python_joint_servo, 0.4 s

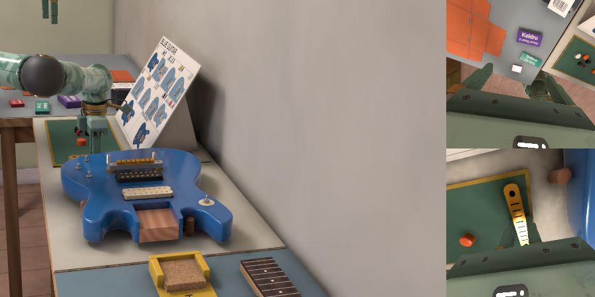R joints 107 59 -108 115 -121 90 36, 462 -279 14, 0 0 -100, -11 -99 0, 23. L joints 146 53 -111 94 162 -129 85, 490 320 292, 0 0 -100, 0 -100 0, 110. Torso joints 238. Base. Camera -8 -1820 627, 46 82 -34, 88 -47 7
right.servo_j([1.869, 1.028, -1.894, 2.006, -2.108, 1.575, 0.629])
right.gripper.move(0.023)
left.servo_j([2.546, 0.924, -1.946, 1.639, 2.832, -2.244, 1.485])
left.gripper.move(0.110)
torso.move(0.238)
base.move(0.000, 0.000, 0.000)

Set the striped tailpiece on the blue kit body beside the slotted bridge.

right.servo_j([1.989, 1.090, -1.871, 1.992, -2.055, 1.706, 0.495])
right.gripper.move(0.017)
